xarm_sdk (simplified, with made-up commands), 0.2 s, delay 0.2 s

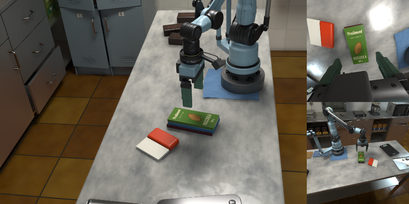R 269 128 1026, 1 0 -100, -73 -68 0, 94. Camera 739 1073 1757, -27 -77 -58, -91 40 -9
arm.set_servo_cartesian([269.4, 128.3, 1025.9, -179.7, -0.2, -47.0])
arm.set_gripper_position(850)

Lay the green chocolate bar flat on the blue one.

arm.set_servo_cartesian([269.3, 128.2, 1027.9, -179.7, -0.3, -47.0])
